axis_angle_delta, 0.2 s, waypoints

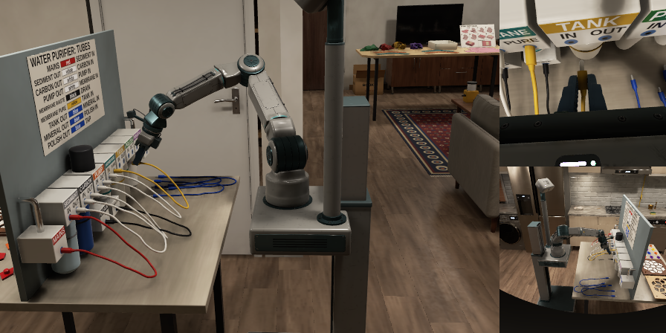R 593 -98 203, 49 -1 -87, -1 -100 1, 13. Base. Camera 22 1564 768, 10 -94 -33, -100 -9 -4

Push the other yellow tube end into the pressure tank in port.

position: 0.9 1.0 -0.1; rotation: 0.72 -0.45 0.53 0.3; gripper: 0.0
base: 0.0 0.0 0.0
